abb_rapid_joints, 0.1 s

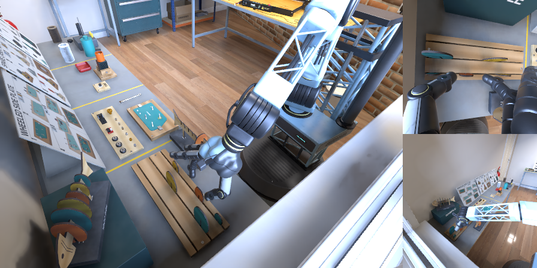R joints -27 23 -5 91 -19 50 115, 786 218 868, 38 -16 -91, 10 -97 21, 57, tips 0 -41 176, 30 119 162, 0 39 178, -30 125 157. Torso joints 182. Camera 985 522 1439, -38 -60 -71, -86 52 2
MoveAbsJ [-27.0,22.8,-5.5,91.0,-19.4,49.9,114.6], vmax, fine, tool0;
g_MoveTo 57.1;
Set_thumb [0.0,-41.4,175.7];
Set_index [30.3,118.7,162.3];
Set_middle [0.0,39.0,178.1];
Set_ring [-30.3,124.6,156.8];
Set_torso [182.3];

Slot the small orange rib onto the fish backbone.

MoveAbsJ [-26.9,22.9,-5.5,91.2,-19.4,49.6,114.6], vmax, fine, tool0;
g_MoveTo 57.4;
Set_thumb [0.0,-41.7,175.5];
Set_index [30.3,123.1,158.8];
Set_middle [0.0,38.6,178.3];
Set_ring [-30.3,124.9,156.4];
